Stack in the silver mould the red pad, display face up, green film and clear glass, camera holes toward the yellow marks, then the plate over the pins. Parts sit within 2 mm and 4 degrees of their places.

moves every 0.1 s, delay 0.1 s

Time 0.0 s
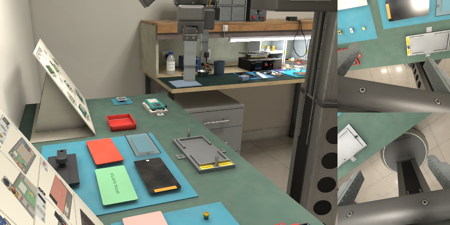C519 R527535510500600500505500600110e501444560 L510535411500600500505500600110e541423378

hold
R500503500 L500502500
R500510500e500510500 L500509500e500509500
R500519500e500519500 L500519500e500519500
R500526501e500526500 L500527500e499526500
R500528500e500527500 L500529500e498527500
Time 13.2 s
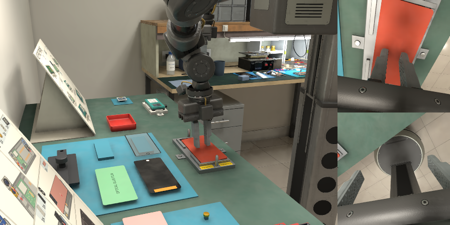C519 R527550525500600500505500600110e499455572 L522593453508600499594493532035e507493402

L500500500500500500538
hold
hold
hold
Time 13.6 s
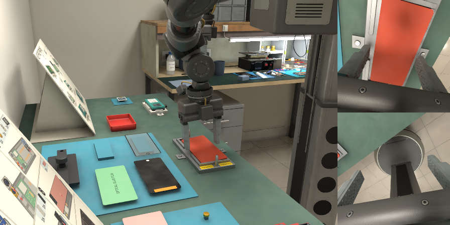C519 R527550525500600500505500600110e499455572 L522593453508600499595493532080e507493402

L501502500501500500500
L502506501502500500500
L502508501503499500500
L501507501
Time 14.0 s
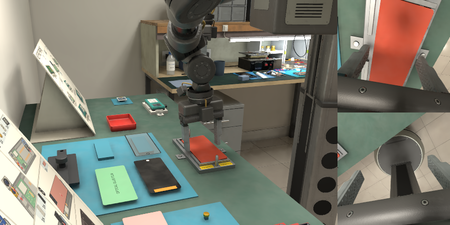C519 R527550525500600500505500600110e499455572 L523595453508600501594492532080e509494400

L500504500
hold
hold
L500501500501500500460
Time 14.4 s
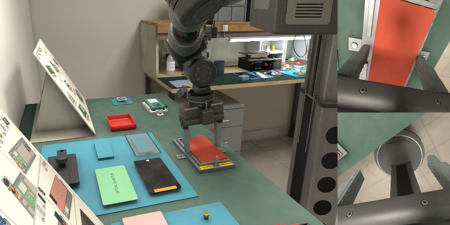C519 R527550525500600500505500600110e499455572 L523596453508600502594492532080e509495400

L500501500501500500460
L501501501500500499460
L501501500500500499490
L500500500500500500490
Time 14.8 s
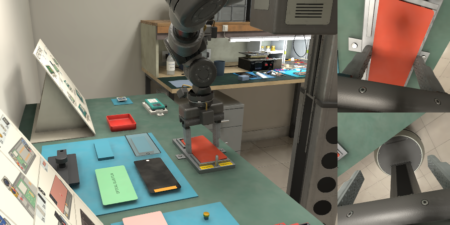C519 R527550525500600500505500600110e499455572 L523596453508600502594492532071e509495399

L499500500500501500490
L498499499
L497499499
L497500499
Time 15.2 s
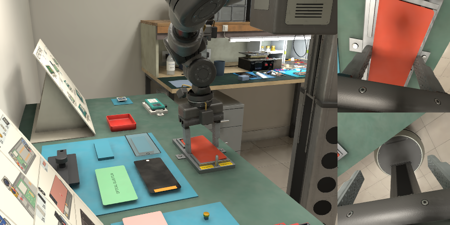C519 R527550525500600500505500600110e499455572 L522596453508600502594492532071e510495399

L498500499499500501500
L499500499499500502500
L499501500499500504500
L500502500498500505500
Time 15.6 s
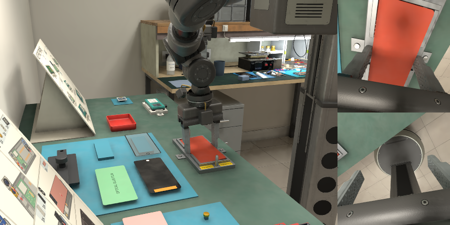C519 R527550525500600500505500600110e499455572 L522596453506600502594494532071e509495399

L500502500498501505500
L500502500499501504500
hold
hold
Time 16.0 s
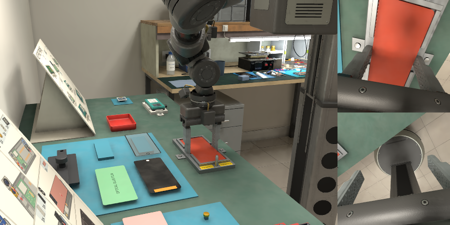C519 R527550525500600500505500600110e499455572 L522597453500600500595500532071e509496401

hold
L500500500500500500510
L500500500500500500509
hold
hold
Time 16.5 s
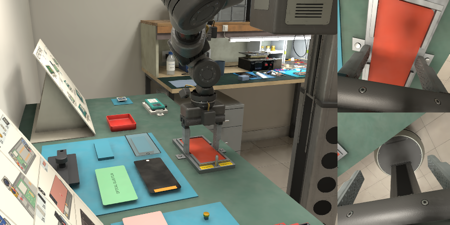C519 R527550525500600500505500600110e499455572 L522597453500600500595500532080e509496401

L500498500
L500490499
L498479497
L494466491
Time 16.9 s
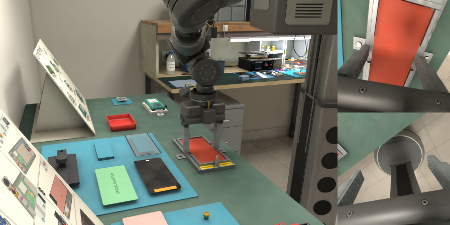C519 R527550525500600500505500600110e499455572 L522593452500600500595500532080e509494400

L489462482
L482465470e520464469
L477474460e529468463
L473482454
